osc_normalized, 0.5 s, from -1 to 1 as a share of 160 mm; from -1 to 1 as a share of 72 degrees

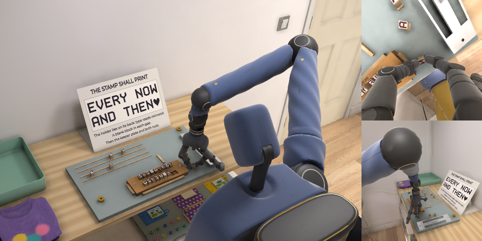R 594 -198 52, 0 0 -100, -67 -74 0, 64, tips 0 -16 177, 15 15 178, -15 126 155. Base. Camera -498 650 1310, 66 -46 -60, -54 -84 6

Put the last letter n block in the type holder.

[0.004, 0.130, 0.312, -0.005, 0.006, -0.197, 0.35, 0.000, 0.000, 0.000, 0.000, 0.000, 0.000, 0.000, 0.000, 0.000, 0.000, 0.000, 0.000]
